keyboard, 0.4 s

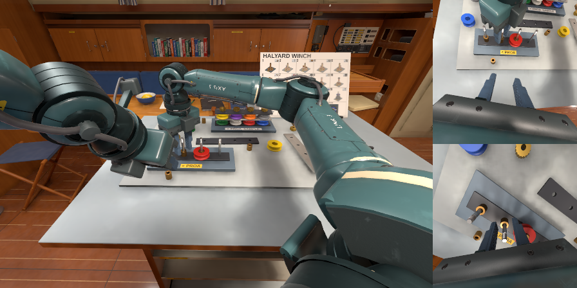R -102 314 452, 0 100 0, 68 0 73, 32. L -110 233 282, 14 81 57, 97 0 -24, 38. Base. Head -40 33. Camera 369, 0 55 83, 100 0 0

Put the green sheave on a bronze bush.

R> a2 r63 w42 i2 e3 j2 z38
